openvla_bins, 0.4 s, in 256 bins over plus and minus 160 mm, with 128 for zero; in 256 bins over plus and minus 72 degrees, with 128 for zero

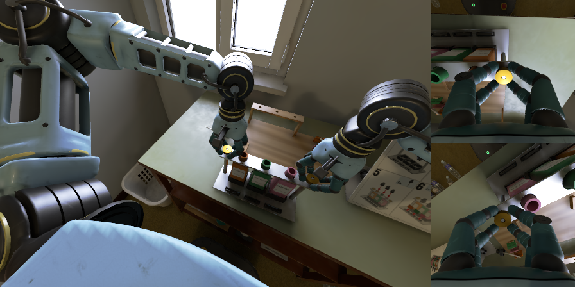R 255 91 383, 0 64 77, -59 -62 52, 14, tips 18 -15 131, 19 15 131, -19 15 131, -19 -16 131. L 36 17 443, 0 64 77, -91 -33 27, 14, tips 18 15 131, 19 -15 131, -19 -15 131, -19 15 131. Base. Camera 507, 0 -64 -77

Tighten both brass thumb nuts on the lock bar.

128 128 128 128 128 128 0 128 130 128 128 125 128 128 124 128 128 131 128 128 128 128 128 128 128 0 128 124 128 128 133 128 128 132 128 128 131 128 128 128 128
